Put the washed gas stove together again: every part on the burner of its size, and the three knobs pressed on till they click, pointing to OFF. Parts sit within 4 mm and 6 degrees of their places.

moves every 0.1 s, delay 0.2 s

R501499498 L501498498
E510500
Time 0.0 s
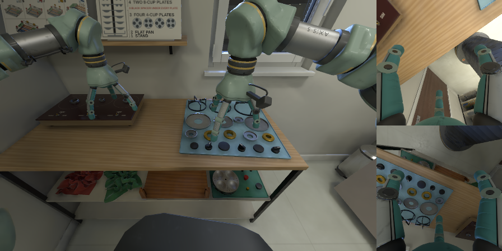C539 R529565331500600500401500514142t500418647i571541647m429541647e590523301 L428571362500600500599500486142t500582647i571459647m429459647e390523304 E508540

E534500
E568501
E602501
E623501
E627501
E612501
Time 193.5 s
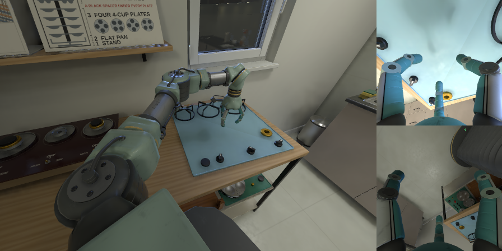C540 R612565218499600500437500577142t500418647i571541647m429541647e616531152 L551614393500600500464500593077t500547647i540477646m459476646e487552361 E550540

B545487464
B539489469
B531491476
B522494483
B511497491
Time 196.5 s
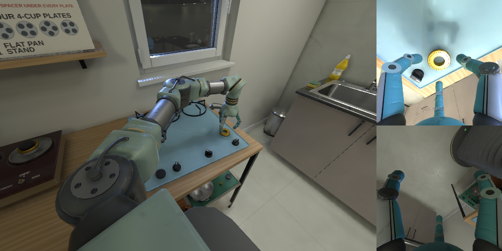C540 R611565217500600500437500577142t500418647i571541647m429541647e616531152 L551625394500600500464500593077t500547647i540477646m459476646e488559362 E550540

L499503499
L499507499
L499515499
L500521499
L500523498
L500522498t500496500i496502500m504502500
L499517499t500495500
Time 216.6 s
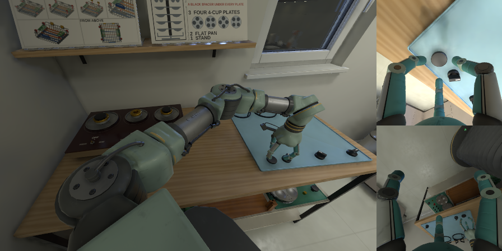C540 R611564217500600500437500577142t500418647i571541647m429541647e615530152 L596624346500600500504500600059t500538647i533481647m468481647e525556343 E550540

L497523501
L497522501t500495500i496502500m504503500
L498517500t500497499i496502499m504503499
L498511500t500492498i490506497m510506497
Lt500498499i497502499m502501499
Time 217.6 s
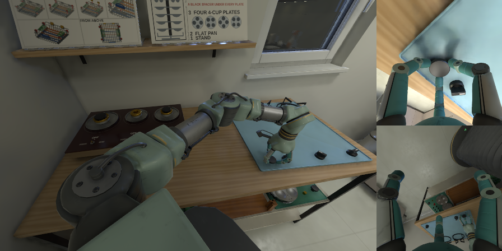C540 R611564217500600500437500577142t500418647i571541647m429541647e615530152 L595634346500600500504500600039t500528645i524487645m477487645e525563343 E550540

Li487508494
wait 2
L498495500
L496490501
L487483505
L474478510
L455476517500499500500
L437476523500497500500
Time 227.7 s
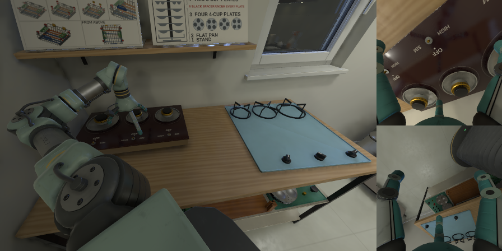C540 R612565218500600500437500577142t500418647i571541647m429541647e617531152 L431608379500600500401500486142t500606630i591447632m408447632e392565323 E550540

hold
hold
hold
hold
B502499499
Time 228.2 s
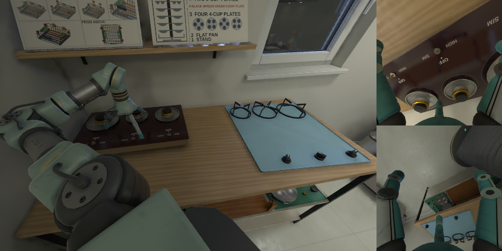C540 R612565218500600500437500577142t500418647i571541647m429541647e617531152 L432607373500600499402500482142t500606629i592447631m408447631e390564319 E550540

B508496497
B518490494
B528485491
B537479488
B545475486
B552471484
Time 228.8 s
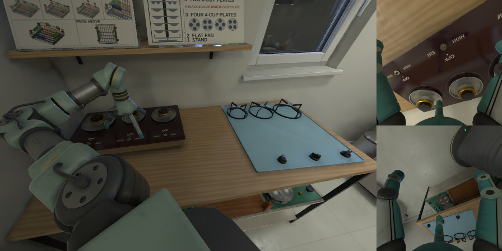C539 R613564218501600500437500577142t500418647i571541647m429541647e619531153 L433607373501600499402500482142t500606629i592447631m408447631e392564320 E551540

B557468482
B561466480
B563465479
L500498498 B563464479
B562464480
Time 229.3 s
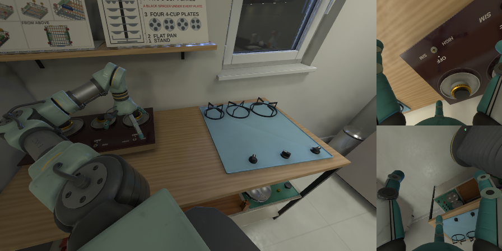C540 R612565218500600500437500577142t500418647i571541647m429541647e617531152 L432607373500600499402500482142t500606629i592447631m408447631e390564320 E550540

B560466481
B556469482
B550472483
B544476486
B536481489
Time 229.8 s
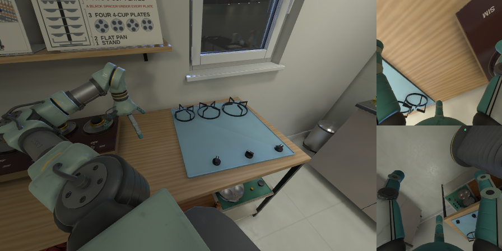C540 R612565218500600500437500577142t500418647i571541647m429541647e616531152 L431607373500600499402499482142t500606629i592447631m408447631e388564319 E550540

B526486492
B516491494
B508496497
B506498498
B512497497
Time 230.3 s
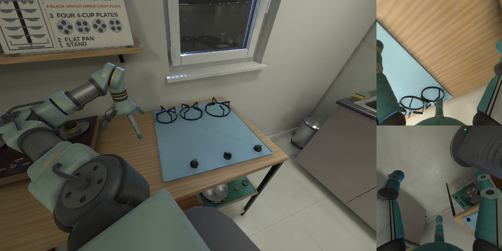C540 R611565217499600500437500577142t500418647i571541647m429541647e615531152 L431607372499600499402499482142t500606629i592447631m408447631e387564318 E550540

B522495493
B532493491
B540491488
B547489486
B553487484
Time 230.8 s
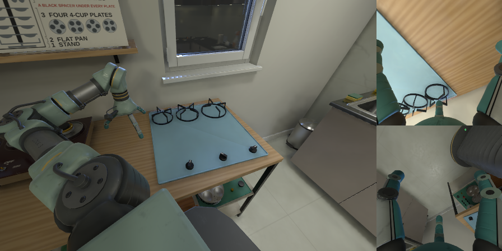C539 R613564218500600500437500577142t500418647i571541647m429541647e619531154 L433607373501600499402500482142t500606629i592447631m408447631e392564321 E551540

B558486483
B561485481
B563485480
B564485480
B565485481
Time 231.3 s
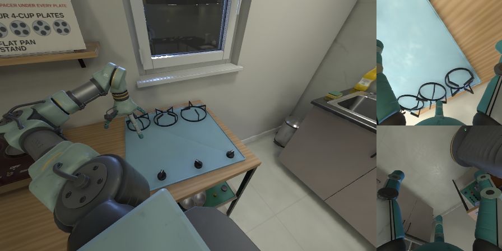C540 R612565218500600500437500577142t500418647i571541647m429541647e618531153 L432607373500600499402500482142t500606629i592447631m408447631e390564320 E550540

B563485481
B559485482
B554487483
B549489485
B542491487
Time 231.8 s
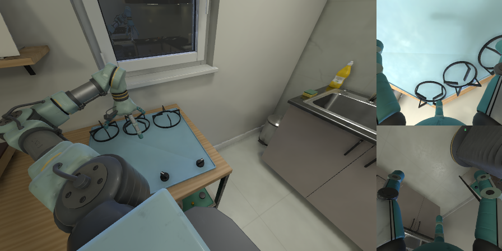C540 R612565218500600500437500577142t500418647i571541647m429541647e616531152 L431607373500600499402500482142t500606629i592447631m408447631e389564319 E550540

B534492490
B525494493
B516496495
B507498498
hold
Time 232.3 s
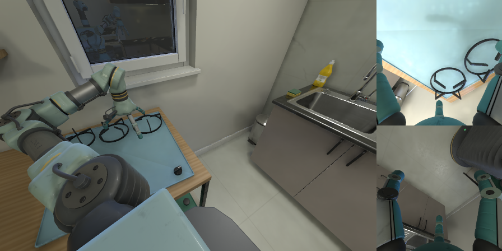C540 R611565217500600500437500577142t500418647i571541647m429541647e616531151 L431607372500600499402499482142t500606629i592447631m408447631e388564318 E550540

hold
hold
hold
hold
hold
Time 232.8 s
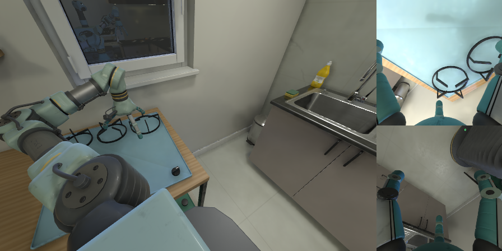C539 R612565218500600500437500577142t500418647i571541647m429541647e617531153 L432607373500600499402500482142t500606629i592447631m408447631e390564320 E550540

hold
hold
R499499498 L499502508
L500506521
L501513543
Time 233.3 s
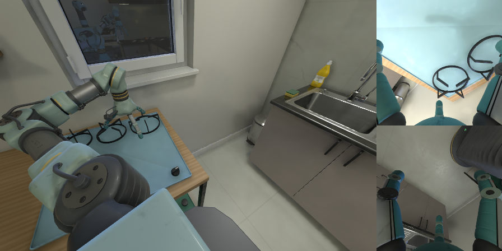C540 R612565218500600500437500577142t500418647i571541647m429541647e617531152 L432607373500600499402500482142t500606629i592447631m408447631e389564319 E550540

L501519561
L500524573501500500500
L499525577
L499523572
L499519563
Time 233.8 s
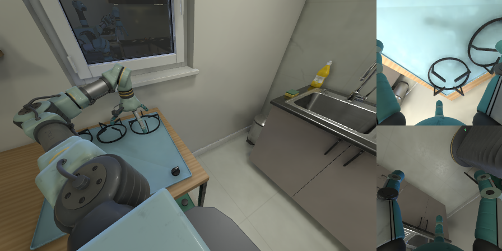C540 R612565218500600500437500577142t500418647i571541647m429541647e617531153 L432612388500600498402500482142t500606629i592447631m408447631e396562329 E550540

L499515549
L499510536
L499506522
L499503512502499500500
L500500505
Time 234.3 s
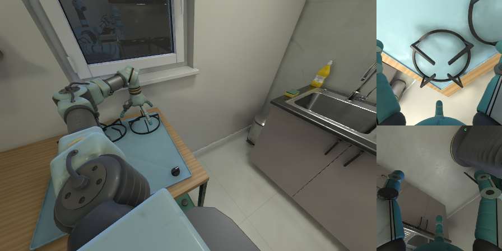C540 R612565218500600500437500577142t500418647i571541647m429541647e617531152 L432620411500600498402500482142t500606629i592447631m408447631e411558344 E550540

hold
hold
L500498499
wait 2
L500503498
L500508498
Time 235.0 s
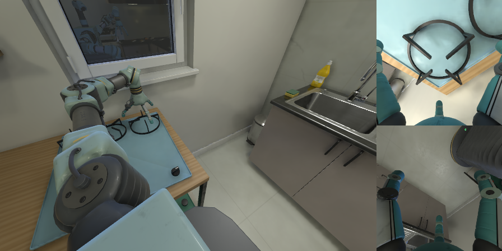C540 R612565218500600500437500577142t500418647i571541647m429541647e617531152 L432621415500600500402500481142t500606629i592447631m408447631e414557347 E550540

L500517498
L500524498
L500530499
L500532499
L500530499
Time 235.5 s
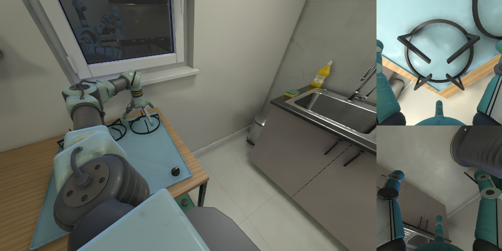C540 R612565218500600500437500577142t500418647i571541647m429541647e617531152 L432627415500600500402500481142t500606629i592447631m408447631e414558347 E550540

L500526498500500500500t500496504i496502503m503502502
L500519498t500495504i495503503m504502502
L500512498t500495504m504502502
Li498501501m502501501
L500501499t500491505i490506506m510506507
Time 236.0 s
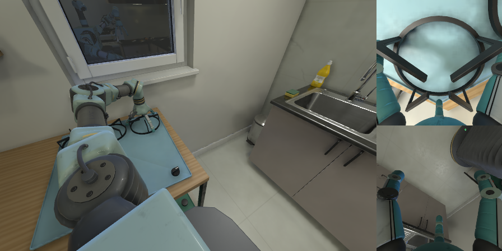C540 R612565218500600500437500577142t500418647i571541647m429541647e617531152 L432638415500600500402500481142t500602633i589449634m411448633e417559349 E550540

L500499499t500498501i496502503m504503503
Lt500494504i489506507m511506507
Lt500487507i479512510m521512510
Lt500479509i469518511m531518511
Li470517511
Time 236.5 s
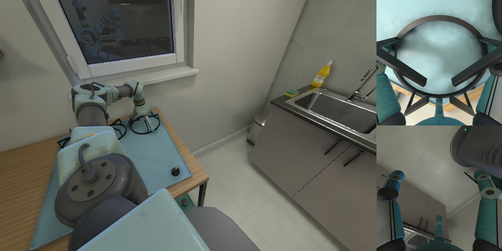C540 R612565218500600500437500577142t500418647i571541647m429541647e617531152 L432639415500600500402500481142t500597636i583452637m417452637e417559349 E550540

Lm529516510
Lt500480508
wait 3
L500494499
L499487499
L500473499
L500458497
L500448490
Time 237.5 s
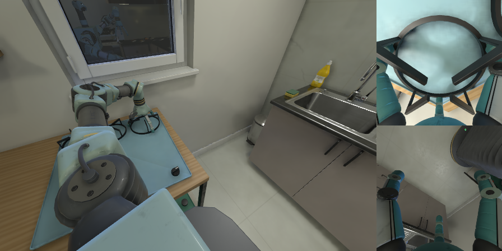C540 R612565218500600500437500577142t500418647i571541647m429541647e617531152 L432638415500600500402500481142t500595638i581453638m419453638e417559349 E550540

L498443480500501500500
L497447464500505500500e469507473
L494452448500510500500e460512465
L493459434500516500500e455515456
L492463426500520500500e456514452
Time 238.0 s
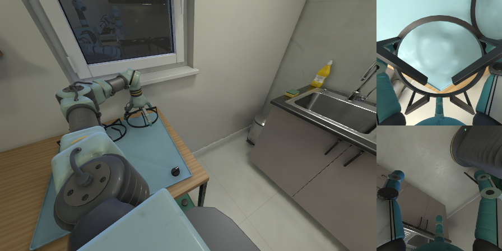C540 R612565217500600500437500577142t500418647i571541647m429541647e617531152 L432621411500600500402500482142t500595638i581453638m419453638e410558344 E550540

L493467428500520500500
L494472437500517500500
L496480454
L497487470
L499493484
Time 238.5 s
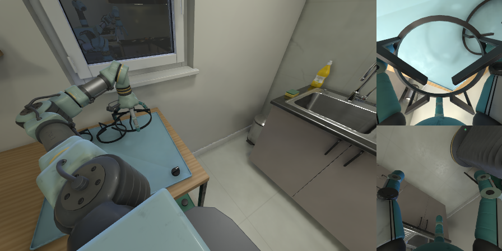C540 R612565218500600500437500577142t500418647i571541647m429541647e617531152 L429608387500600501400500504142t500595638i581453638m419453638e394563327 E550540

hold
hold
hold
hold
Lt500481507i470516510m529517510
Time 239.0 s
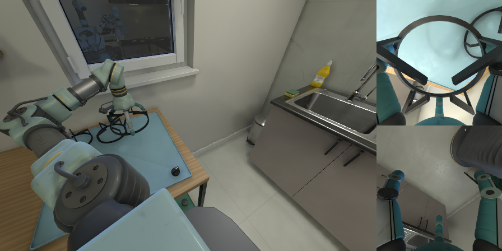C540 R612565218500600500437500577142t500418647i571541647m429541647e617531152 L429606379500600500400500509142t500595638i581453638m419453638e391563322 E550540

B495501502
B486503504
B474506508
L495497496500500500500 B463508511
B454510514
B445511516
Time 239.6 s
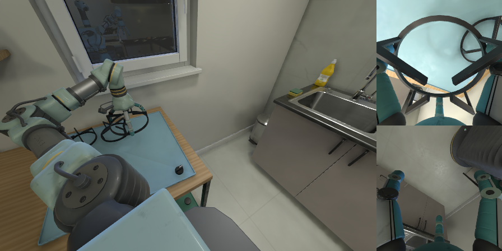C540 R611565217499600500437500577142t500418647i571541647m429541647e616531151 L427605379500600500400500509142t500595637i581453638m418454638e391562322 E550540

B438513518
B433513520
B430514522
B428514522
B427515522
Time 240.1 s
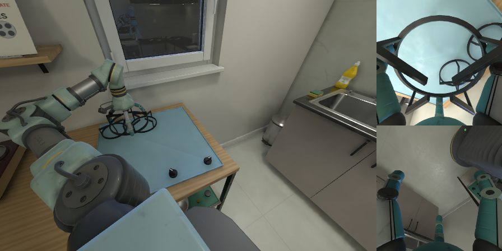C540 R612565217500600500437500577142t500418647i571541647m429541647e619531152 L428606379500600499400500509142t500595637i581453638m418454638e395562324 E550540

B429515521
B432514521
B437513519
B444511517
B453510515
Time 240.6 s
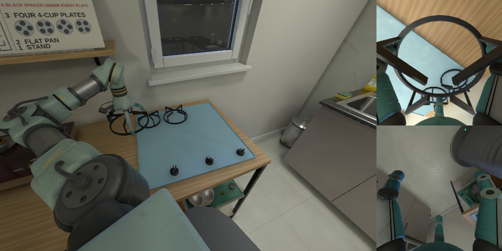C540 R612565218500600500437500577142t500418647i571541647m429541647e620531153 L429606379500600499400500509142t500595637i581453638m418454638e396562324 E550540

B462508512
B472506509
B483503505
B492502502
B493504502
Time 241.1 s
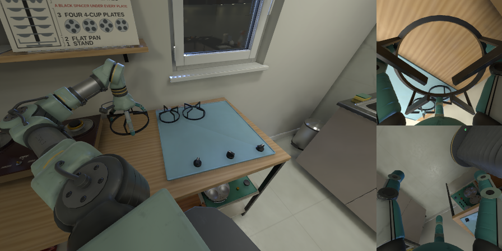C539 R613565218500600500437500577142t500418647i571541647m429541647e619531153 L429605380500600500400500509142t500595637i581454638m418454638e394562324 E550540

B486508504
B475513508
B465518511
B456523514
B448527516
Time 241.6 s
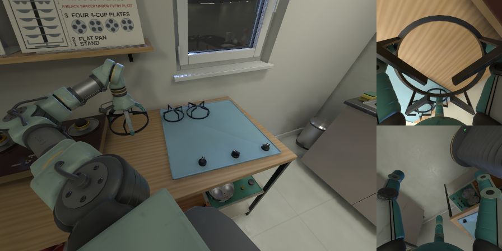C540 R611566217499600500437500577142t500418647i571541647m429541647e616531151 L427605379499600499400499509142t500595637i581453638m418454638e390562322 E550540

B442530518
B439533519
B436534520
B435534521
B434534521
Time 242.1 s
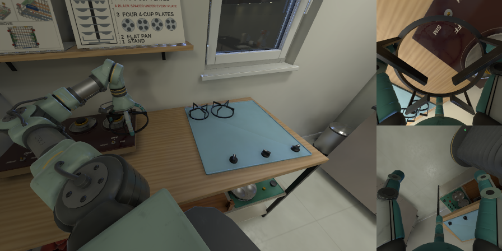C540 R612565218500600500437500577142t500418647i571541647m429541647e620531152 L428605379500600499400500509142t500595637i581453638m418454638e395562323 E550540

B436533520
B439532519
B445529518
B452526515
B459521513
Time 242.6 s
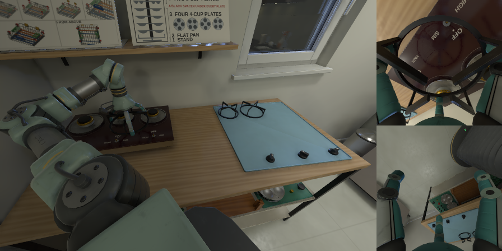C540 R612565218500600500437500577142t500418647i571541647m429541647e621531152 L429606379500600500400500509142t500595637i581453638m418454638e396562323 E550540

B468517510
B477512507
B488507504
hold
hold
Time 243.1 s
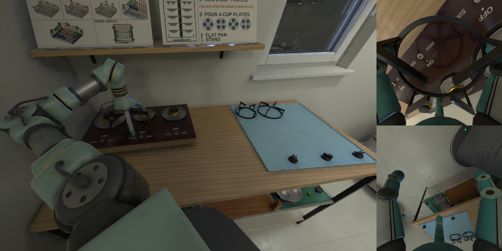C540 R613565218500600500437500577142t500418647i571541647m429541647e619532152 L430605379500600500400500509142t500595637i581453638m418454638e394562323 E551540

hold
hold
hold
hold
hold
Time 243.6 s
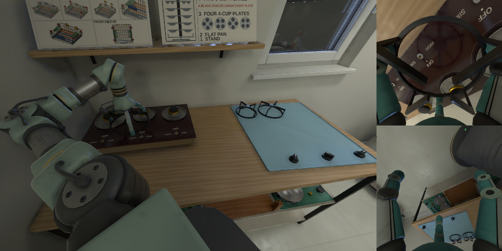C540 R612565218500600500437500577142t500418647i571541647m429541647e616531152 L428605379500600499400500509142t500595637i581453638m418454638e390562322 E550540

hold
hold
hold
hold
hold
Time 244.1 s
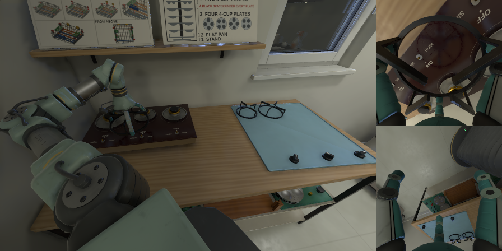C540 R612565218500600500437500577142t500418647i571541647m429541647e617531152 L429605379500600499400500509142t500595637i581453638m418454638e391562322 E550540

hold
Li471517510m530517510
L496497500
L487496501
L471494504
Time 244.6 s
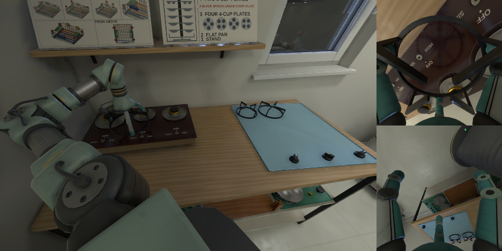C540 R612565218500600500437500577142t500418647i571541647m429541647e617531152 L429605379500600499400500509142t500595637i581454638m418454638e391562322 E550540

L451493506
L438494510
L433499515
L439504521e501497501
L450509527
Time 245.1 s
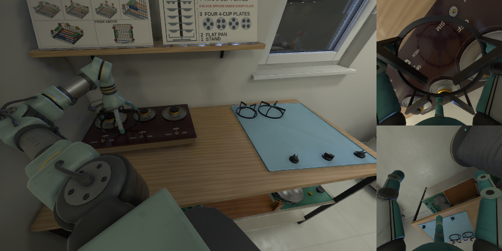C540 R612565218500600500437500577142t500418647i571541647m429541647e617531152 L415605382500600499400500509142t500595637i582454638m419454638e389560319 E550540

L461511532501501501500
L468512535
L472513535
L475515534
L479515530
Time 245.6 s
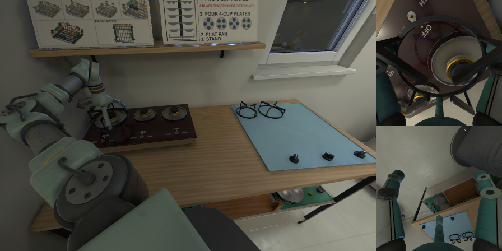C540 R612565218500600500437500577142t500418647i571541647m429541647e617531152 L397609393500600499400500510142t500595637i582454638m419454638e392559323 E550540

L484514525501500500500
L489510518
L493506510
L497502505
hold
